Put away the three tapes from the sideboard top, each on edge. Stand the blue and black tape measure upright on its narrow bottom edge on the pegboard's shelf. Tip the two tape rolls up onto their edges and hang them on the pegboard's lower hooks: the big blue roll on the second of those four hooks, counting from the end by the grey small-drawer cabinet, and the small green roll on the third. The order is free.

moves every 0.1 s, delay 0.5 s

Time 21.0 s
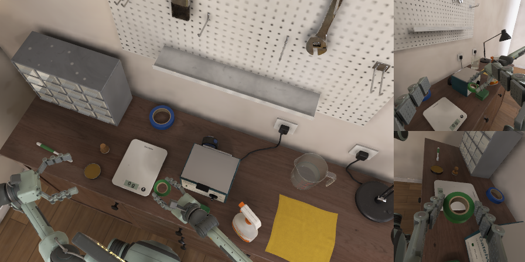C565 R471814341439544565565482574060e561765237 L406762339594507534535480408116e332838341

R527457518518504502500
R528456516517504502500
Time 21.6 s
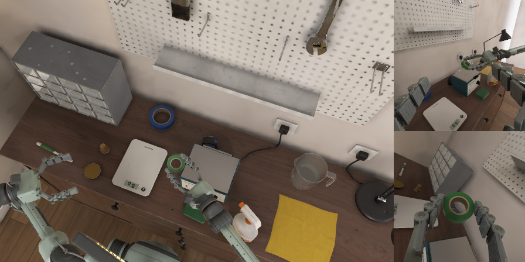C565 R485788354444512582571457555060e564771232 L406762339594507534535480408116e332838341

R534458507513505502500
R535459506512506501500
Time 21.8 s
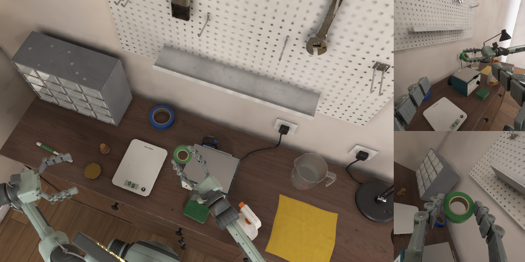C565 R492778358446501584573451547060e567775232 L406762339594507534535480408116e332838341

R537459506512506501500
R536458506511506501500e500500505
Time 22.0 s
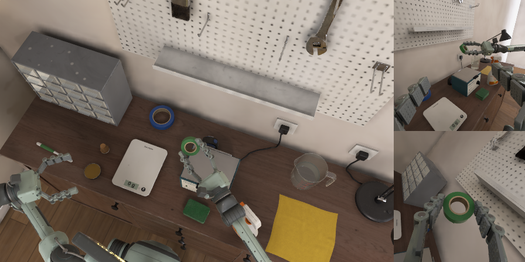C565 R498768360449490586575446538060e569779233 L406762339594507534535480408116e332838341

R537459506510506501500e496489502
R535458505510507500500e495487503
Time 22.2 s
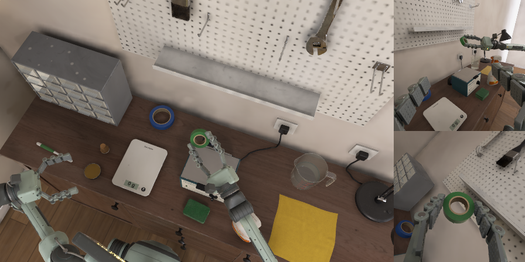C565 R506759362453480586577443529060e571784234 L406762339594507534535480408116e332838341

R536458506510507500500e496489507
R536458508510507501500e496489511
